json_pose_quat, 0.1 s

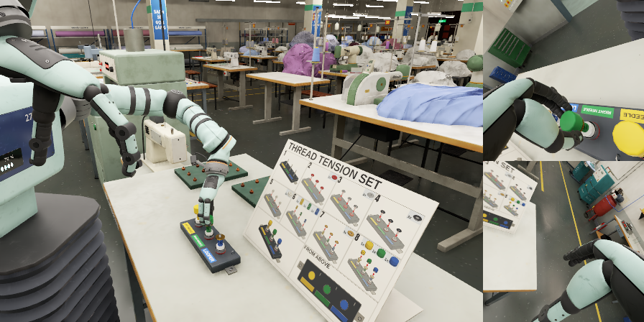R 467 -309 1225, 0 0 -100, 100 0 0, 81, tips 13 -10 103, 18 89 104, 3 90 105. L 461 143 883, 0 -1 -100, 2 100 -1, 28, tips 13 -19 104, 20 -59 106, 5 -59 105. Base. Camera 664 -575 1336, -14 92 -37, 99 15 -1
{"right": {"position": [0.467, -0.309, 1.225], "rotation": [0.001, -0.707, -0.708, -0.001], "gripper": 0.081, "thumb": [0.013, -0.010, 0.103], "index": [0.018, 0.089, 0.104], "middle": [0.003, 0.090, 0.105]}, "left": {"position": [0.461, 0.143, 0.883], "rotation": [0.000, -0.012, -1.000, 0.004], "gripper": 0.028, "thumb": [0.013, -0.019, 0.104], "index": [0.020, -0.059, 0.106], "middle": [0.005, -0.059, 0.105]}, "base": [0.000, 0.000, 0.000]}

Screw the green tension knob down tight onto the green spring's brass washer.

{"right": {"position": [0.467, -0.310, 1.225]}, "left": {"rotation": [-0.003, 0.195, -0.981, 0.008], "index": [0.020, -0.059, 0.105], "middle": [0.005, -0.060, 0.105]}}
